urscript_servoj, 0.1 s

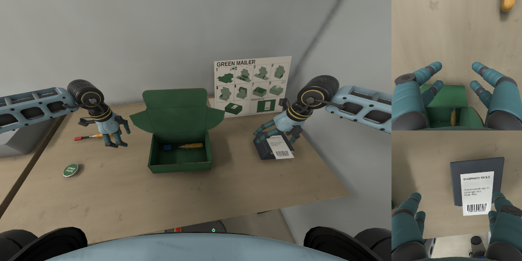R joints 121 74 -124 118 -87 79 -48, 425 -311 142, 7 0 -100, 0 -100 0, 112, tips 19 -66 131, 19 66 131, -19 66 131, -19 -66 131. L joints 116 68 -124 112 -85 77 47, 437 307 116, 1 -1 -100, 99 12 1, 48, tips 19 32 131, 19 -32 131, -19 -32 131, -19 32 131. Torso joints 672. Base. Head 0 52. Camera 127 1 566, 61 0 -79, 0 -100 0
servoj([2.1093, 1.2854, -2.1588, 2.0652, -1.5207, 1.3869, -0.8338]) # right
rq_move(0) # right
set_thumb([0.019, -0.066, 0.131]) # right
set_index([0.019, 0.066, 0.131]) # right
set_middle([-0.019, 0.066, 0.131]) # right
set_ring([-0.019, -0.066, 0.131]) # right
servoj([2.0241, 1.1855, -2.1665, 1.9550, -1.4806, 1.3360, 0.8285]) # left
rq_move(146) # left
set_thumb([0.019, 0.032, 0.131]) # left
set_index([0.019, -0.032, 0.131]) # left
set_middle([-0.019, -0.032, 0.131]) # left
set_ring([-0.019, 0.032, 0.131]) # left
set_torso([0.672])
set_base([0.000, 0.000, 0.0000])
set_head([-0.0016, 0.9072])

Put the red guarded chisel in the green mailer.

servoj([2.1098, 1.2852, -2.1586, 2.0659, -1.5209, 1.3881, -0.8330]) # right
set_ring([-0.019, -0.066, 0.130]) # right
servoj([1.9528, 1.0716, -2.1451, 1.6264, -1.4010, 1.3261, 0.6272]) # left
rq_move(145) # left
set_ring([-0.019, 0.033, 0.131]) # left
set_base([0.000, 0.000, 0.0001])
